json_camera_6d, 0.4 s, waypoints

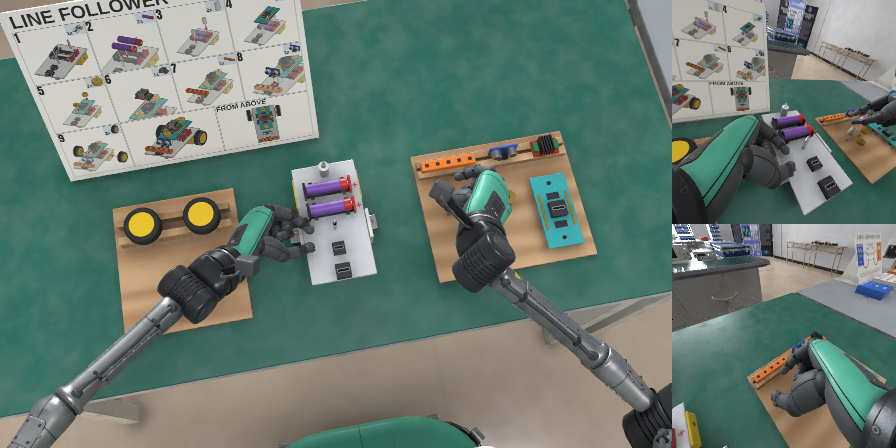R 177 -58 1116, -39 -14 91, 72 -66 21, 15, tips 15 26 124, 15 69 126, 6 44 74, -10 40 66, -22 39 60. L -45 21 1106, 75 16 64, 6 95 -31, 4, tips 16 -33 124, 16 -60 125, 6 -44 74, -10 -40 66, -21 -39 59. Base. Camera 1136, 0 -30 -95
{"right": {"position": [0.177, -0.058, 1.116], "rotation": [-0.571, -0.739, -0.359, 0.721, -0.660, 0.212], "gripper": 0.015, "thumb": [0.015, 0.026, 0.124], "index": [0.015, 0.069, 0.126], "middle": [0.006, 0.044, 0.074], "ring": [-0.010, 0.040, 0.066], "little": [-0.022, 0.039, 0.060]}, "left": {"position": [-0.045, 0.021, 1.106], "rotation": [0.656, -0.267, -0.706, 0.057, 0.950, -0.306], "gripper": 0.004, "thumb": [0.016, -0.033, 0.124], "index": [0.016, -0.060, 0.125], "middle": [0.006, -0.044, 0.074], "ring": [-0.010, -0.040, 0.066], "little": [-0.021, -0.039, 0.059]}, "base": [0.000, 0.000, 0.000]}

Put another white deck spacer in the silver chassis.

{"right": {"position": [0.213, -0.049, 1.131], "rotation": [-0.570, -0.741, -0.355, 0.722, -0.658, 0.212], "gripper": 0.015, "thumb": [0.015, 0.026, 0.124], "index": [0.015, 0.068, 0.125], "middle": [0.006, 0.044, 0.074], "ring": [-0.010, 0.040, 0.066], "little": [-0.022, 0.039, 0.059]}, "left": {"position": [-0.046, 0.023, 1.114], "rotation": [0.663, -0.267, -0.699, 0.058, 0.950, -0.308], "gripper": 0.004, "thumb": [0.006, -0.034, 0.124], "index": [0.016, -0.061, 0.125], "middle": [0.006, -0.044, 0.074], "ring": [-0.010, -0.040, 0.067], "little": [-0.021, -0.039, 0.059]}, "base": [0.000, 0.000, 0.000]}
